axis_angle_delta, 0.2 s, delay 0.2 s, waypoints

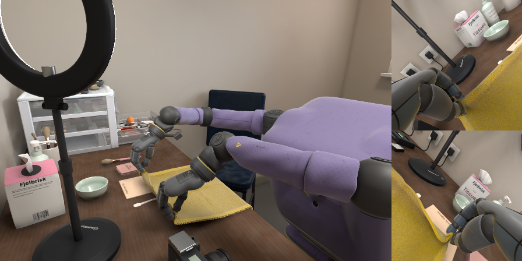R 713 -323 56, 16 3 -99, 98 14 16, 0, tips 14 35 105, 26 43 106, 7 43 106. L 715 -54 60, 16 -3 -99, -98 13 -17, 0, tips 16 -32 106, 26 -43 107, 7 -43 107. Camera 894 401 420, -45 -84 -30, -88 47 1

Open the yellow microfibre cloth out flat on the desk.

right position: 3.3 0.0 -1.9; rotation: -0.06 -0.99 -0.12 0.3; thumb: 0.7 2.9 -1.6; index: 0.0 -1.8 -1.2; middle: 0.0 -1.0 -0.5
left position: 3.5 -0.1 -1.8; rotation: 0.10 -0.99 0.00 1.1; thumb: 0.5 -3.4 -1.8; index: 0.0 2.2 -1.4; middle: 0.0 1.3 -0.7
